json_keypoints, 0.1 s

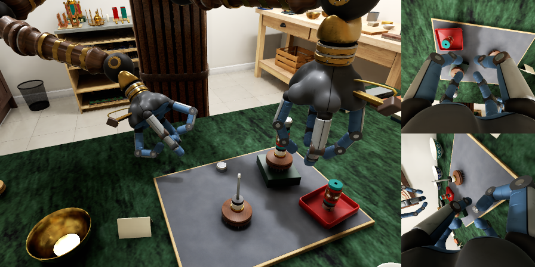R 721 107 123, 53 59 -62, -80 11 -58, 15, tips 0 0 178, 35 0 132, 0 34 132, -34 0 132. L 833 393 209, 0 0 -100, 96 -29 0, 44, tips 0 32 179, 32 0 179, 0 -32 179, -32 0 179. Base. Camera 1256 189 527, -83 -4 -55, -2 100 -3
{"right": {"points": [658.0, 36.8, 196.5, 735.0, 105.1, 132.6, 707.2, 108.9, 112.5], "thumb": [0.0, 0.1, 178.4], "index": [34.5, 0.4, 132.2], "middle": [0.0, 34.3, 132.5], "ring": [-34.3, 0.1, 131.8]}, "left": {"points": [833.3, 393.1, 329.0, 864.0, 383.3, 209.1, 802.7, 402.0, 209.0], "thumb": [0.0, 31.9, 179.1], "index": [31.5, -0.1, 178.9], "middle": [-0.3, -31.8, 179.1], "ring": [-31.8, 0.3, 178.8]}, "base": [0.0, 0.0, 0.000]}

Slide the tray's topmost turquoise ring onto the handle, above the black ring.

{"right": {"points": [657.9, 36.9, 196.6, 734.8, 105.3, 132.6, 707.2, 109.0, 112.6], "index": [34.6, 0.4, 132.1], "middle": [0.0, 34.4, 132.4], "ring": [-34.4, 0.1, 131.7]}, "left": {"points": [826.6, 450.1, 327.0, 857.5, 440.6, 207.0, 795.9, 459.4, 206.9], "thumb": [0.0, 32.2, 179.2], "index": [31.7, -0.1, 178.9], "middle": [-0.3, -32.0, 179.1], "ring": [-31.9, 0.3, 178.7]}}
